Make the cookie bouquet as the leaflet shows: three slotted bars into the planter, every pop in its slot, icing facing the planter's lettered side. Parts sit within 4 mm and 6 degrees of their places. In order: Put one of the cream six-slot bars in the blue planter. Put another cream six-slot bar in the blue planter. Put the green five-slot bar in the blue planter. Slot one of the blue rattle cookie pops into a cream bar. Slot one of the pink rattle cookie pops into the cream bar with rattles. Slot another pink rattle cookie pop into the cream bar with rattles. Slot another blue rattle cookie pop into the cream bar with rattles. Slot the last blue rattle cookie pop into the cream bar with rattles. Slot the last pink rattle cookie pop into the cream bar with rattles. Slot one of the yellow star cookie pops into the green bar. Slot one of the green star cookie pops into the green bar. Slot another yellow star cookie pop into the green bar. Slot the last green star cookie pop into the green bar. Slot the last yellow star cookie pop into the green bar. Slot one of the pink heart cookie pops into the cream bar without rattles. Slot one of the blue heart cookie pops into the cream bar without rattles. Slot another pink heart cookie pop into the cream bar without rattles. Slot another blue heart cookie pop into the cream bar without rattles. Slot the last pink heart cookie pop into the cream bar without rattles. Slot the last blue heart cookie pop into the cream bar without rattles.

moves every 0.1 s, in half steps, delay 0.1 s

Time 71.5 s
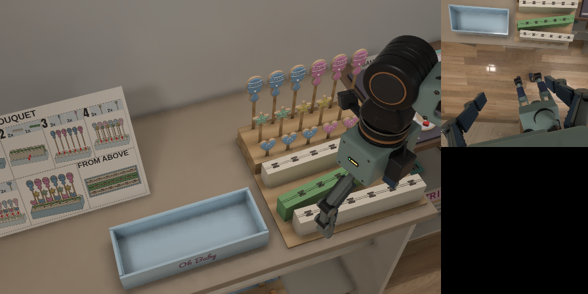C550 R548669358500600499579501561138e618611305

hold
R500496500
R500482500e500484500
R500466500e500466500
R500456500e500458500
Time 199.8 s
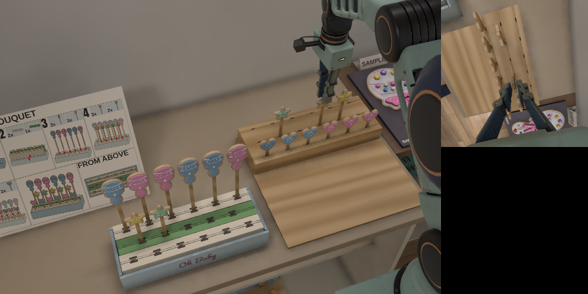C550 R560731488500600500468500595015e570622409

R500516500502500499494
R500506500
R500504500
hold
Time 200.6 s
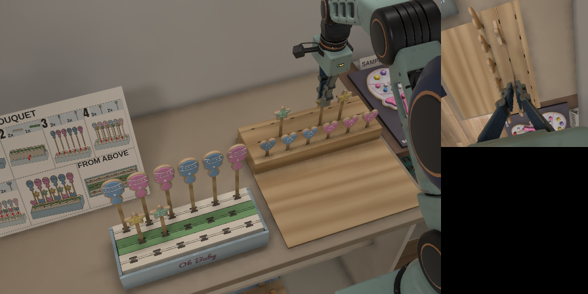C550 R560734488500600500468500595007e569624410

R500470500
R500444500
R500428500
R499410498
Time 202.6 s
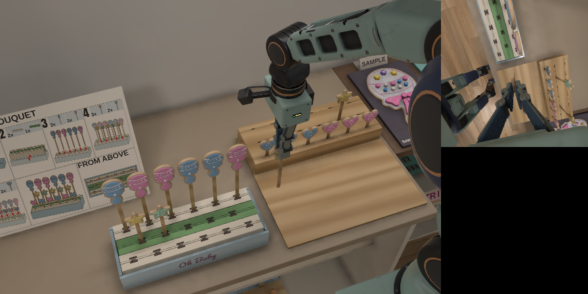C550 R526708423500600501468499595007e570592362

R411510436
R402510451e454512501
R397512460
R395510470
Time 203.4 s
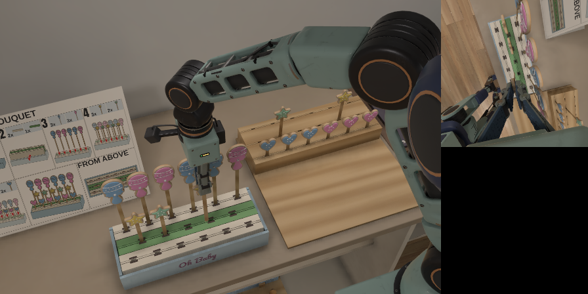C550 R480712403501600500468500595007e549600364

R454526504
R480524501
R494516499
R501508502
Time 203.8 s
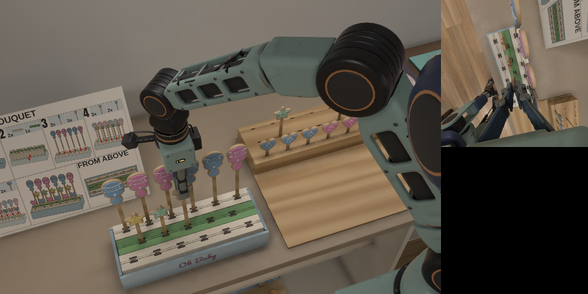C550 R471717403501600500468500595007e540606367

R501504502
hold
hold
R501502502
R503506503
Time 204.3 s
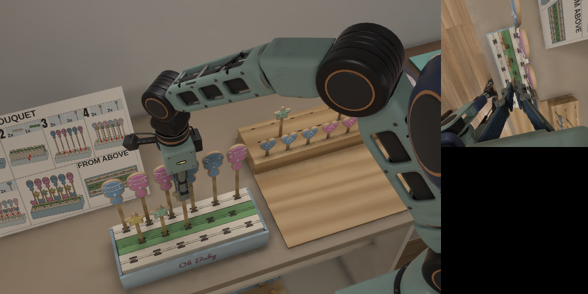C550 R471718403500600500468500595007e540606368

R503508503
R501510502
R500510500
R500510500
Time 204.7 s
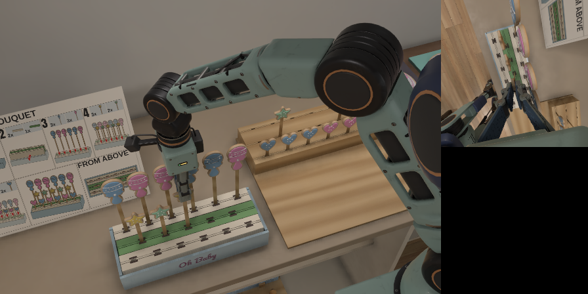C550 R472720404500600500468500595007e540606368

R500510500
R500512500
R500510497
R500510497503500500500
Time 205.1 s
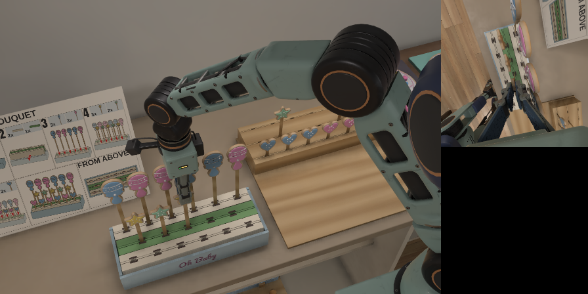C550 R472722404500600500468500595007e539607369

R500510497
R502510499
R502510499
R500510500501500502500
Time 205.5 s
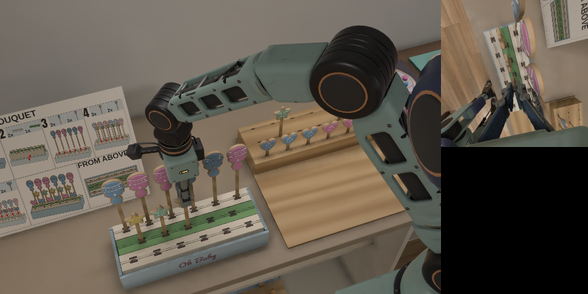C550 R472724403500600501468499595007e539607368

R499512498
R500510497503500500500
R502510499
R500510500
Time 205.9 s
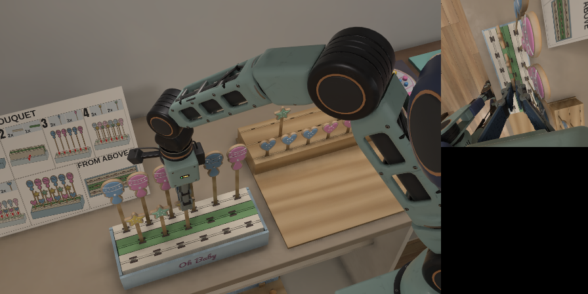C550 R472727403499600503468497595007e538608368

R500508500
hold
hold
hold
R500500500500500500508
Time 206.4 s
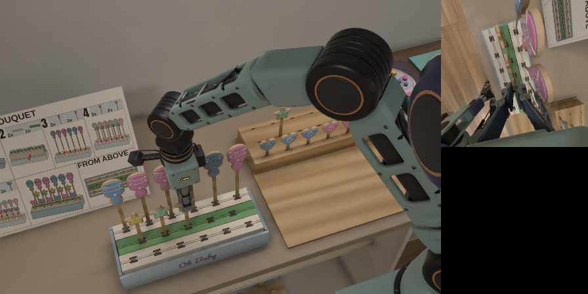C550 R472728403499600503468497595007e537608368

hold
hold
hold
hold
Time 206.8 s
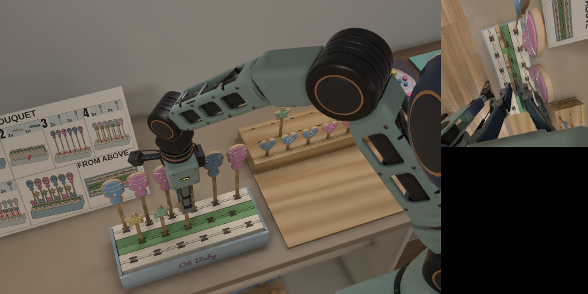C550 R472728403499600503468497595015e537608368

hold
R500490500
R502478499
R502464499
R502456499
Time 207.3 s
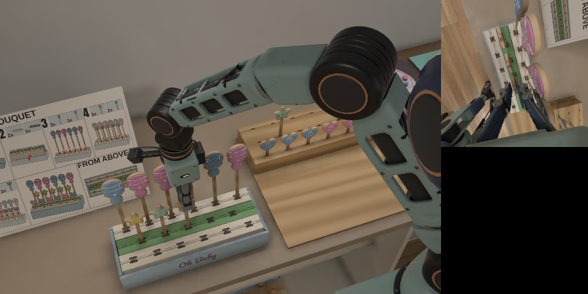C550 R472725402499600503468497595015e538607368

R516452497
R537456495
R570470497
R594490501
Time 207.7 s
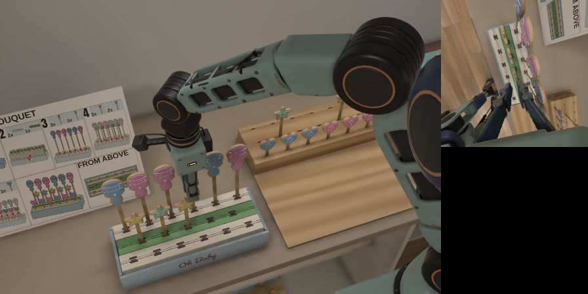C550 R476716402499600503468497595015e545602365

R604502513
R603506524
R600510534
R596510541
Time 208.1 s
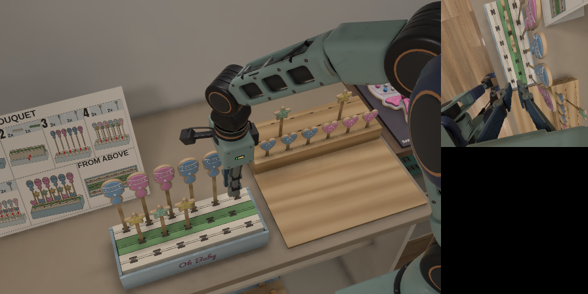C550 R500715406499600503468497595015e559595362

R590510556e524494507
R576508570e510502518
R554508585499500498500
R540506599499500498503
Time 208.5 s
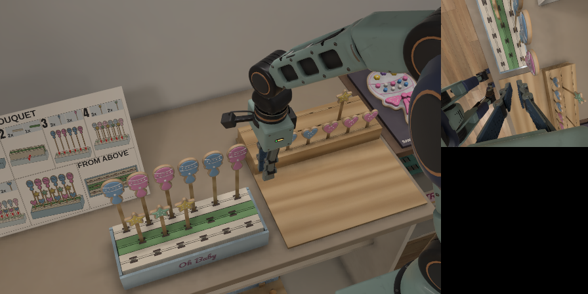C550 R518717419499600503468497595015e565593363

R529504601
R523504603500500497500
R521504604
R520504603500500500500
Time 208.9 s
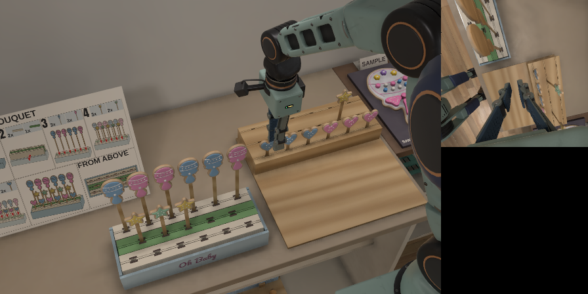C550 R524718442500600501468499595018e562599376

R521504604500500500500
R522504606500500500503
R520504603
R520506597
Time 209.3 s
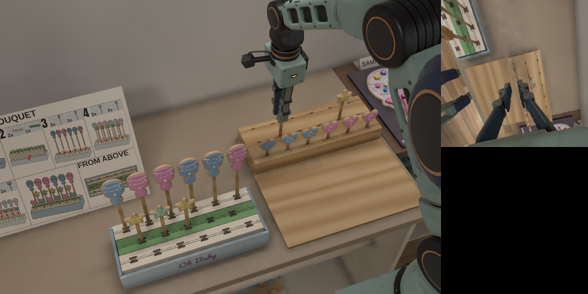C550 R529719465500600500468500595021e561608391

R514518571502500499500
R507528541
R501526517
R501516504
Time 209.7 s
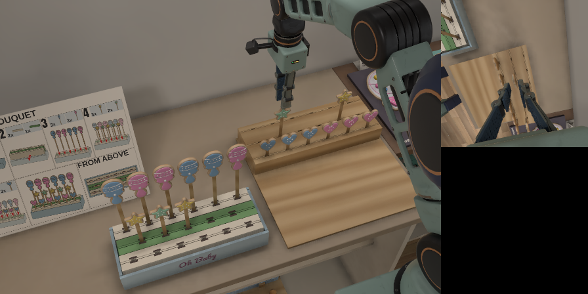C550 R531724478500600499468501595021e560618403

R500508500
R500504500
hold
hold
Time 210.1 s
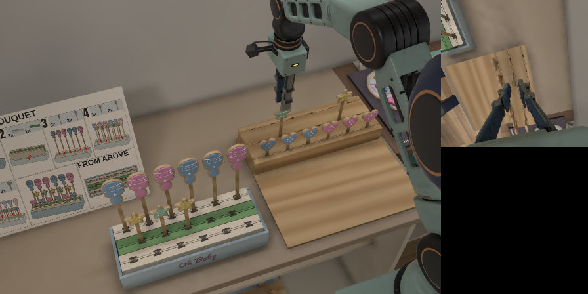C550 R532725479500600500468500595021e560619403

hold
R499512498
R499526498500500500495
R500536497
R500538500500500500493e491514508
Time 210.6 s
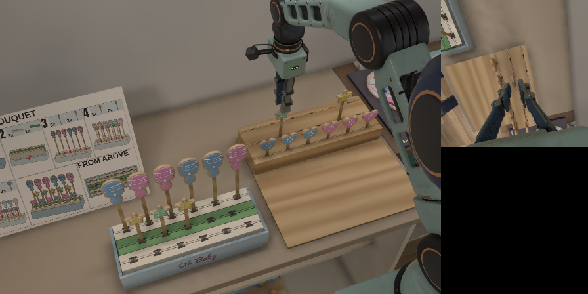C550 R531727478500600500468500595021e559620404

R500530500e489512506
R498516501
hold
R500502500
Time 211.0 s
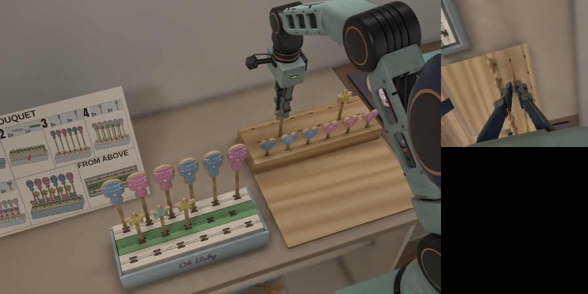C550 R531734479500600500468500595013e558623405

R500500500500500500494
R500502500
hold
hold
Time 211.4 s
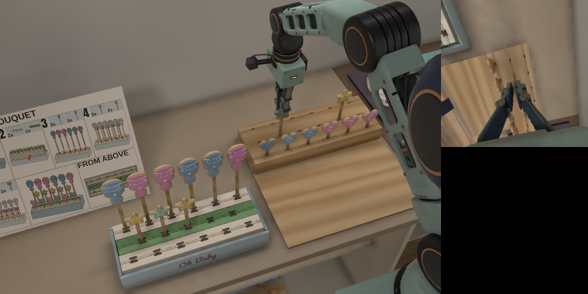C550 R531735479500600500468500595008e558623406

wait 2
R500486500
R500468500
R500444500
R499426498
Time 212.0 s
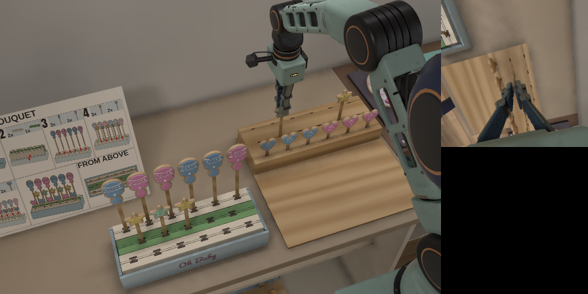C550 R531731479500600500468500595008e558621405

R499410496
R497400490
R489412465
R479434434
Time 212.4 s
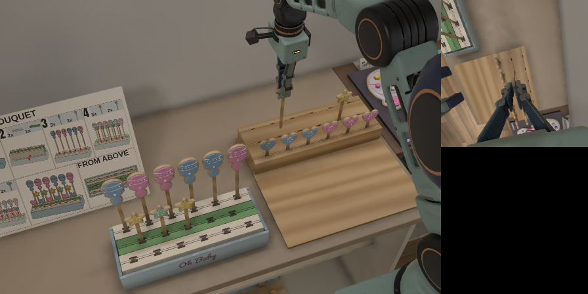C550 R531712477500600501468499595008e561614399

R473462408
R470488395
R472506391
R478512391
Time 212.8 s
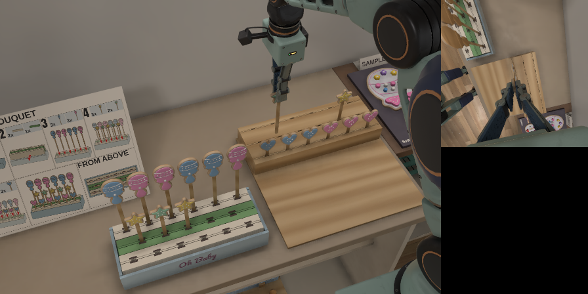C550 R526703459500600501468499595008e563603384

R482514390498500501500
R484516389
R484518389
R479520390
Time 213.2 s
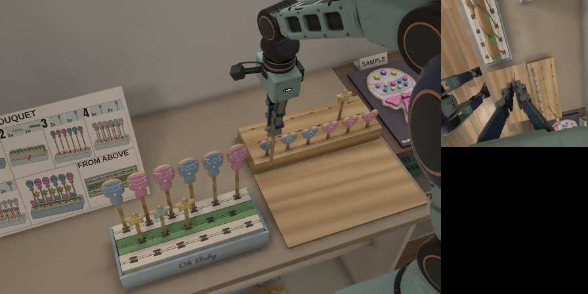C550 R522706435500600501468499595008e566595370

R466518401
R444520414
R418520441
R400518466e443522513
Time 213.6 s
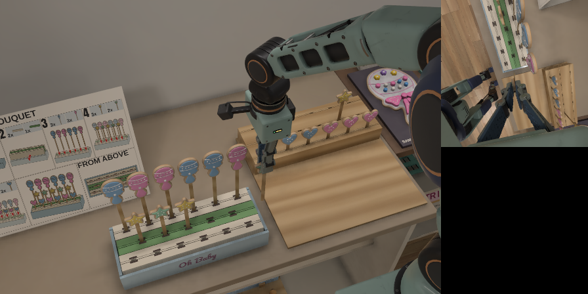C550 R514710413500600501468499595008e567592361

R392510488
R394506497
R423516501
R453528503
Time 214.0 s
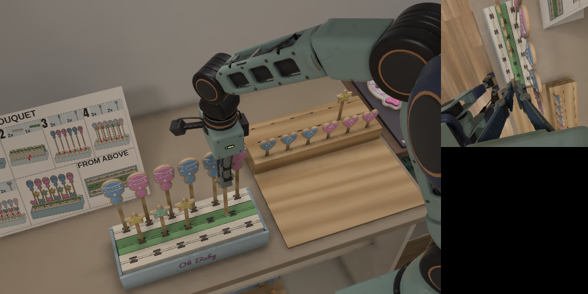C550 R491713408501600500468500595008e554598365

R478524502
R494516502
R500508500
hold
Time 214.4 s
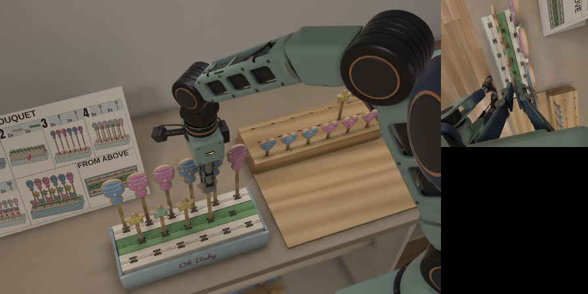C550 R485718408501600500468500595008e548602368

R500500500501502502500
hold
R501500502500500500500
hold
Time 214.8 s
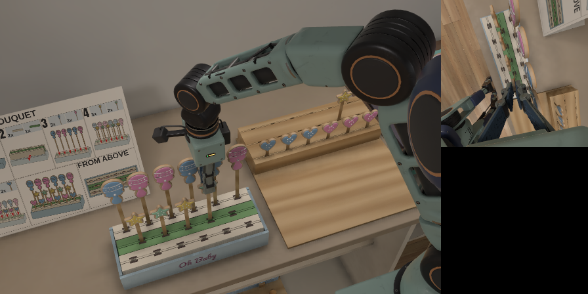C550 R485718408500600501469499595008e548602368

R500500500
hold
R500502497
R502506499
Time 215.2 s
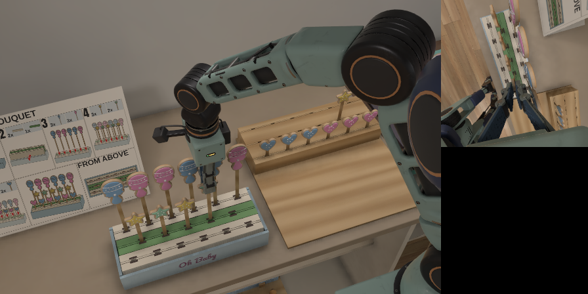C550 R485718408500600500469500595008e548602368

R500508500
R500510500
R500512500
R500512500
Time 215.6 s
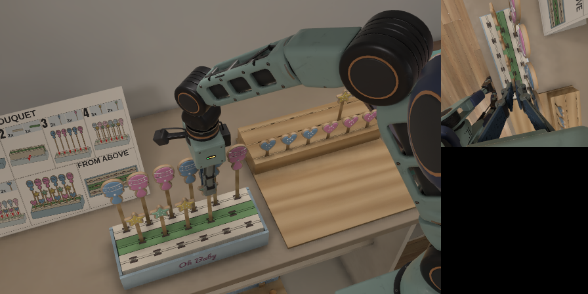C550 R485720408500600500469500595008e547602368

R500510500
R502510499
R500510497503500500500
R500510497
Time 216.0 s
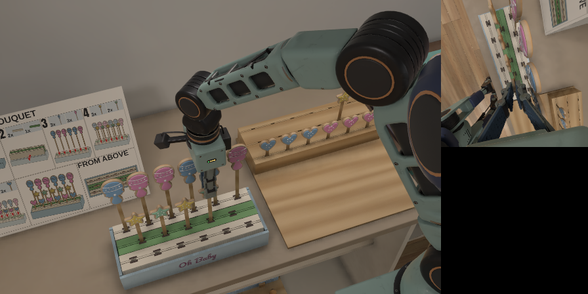C550 R485723408500600501469499595008e547603369

R500510497
R500510500
R500510500
R500510497503500500500
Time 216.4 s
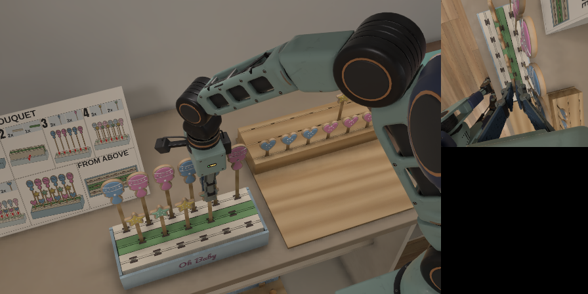C550 R485725407500600502469498595008e546603369

R500510497
R499510498
R500510500
hold
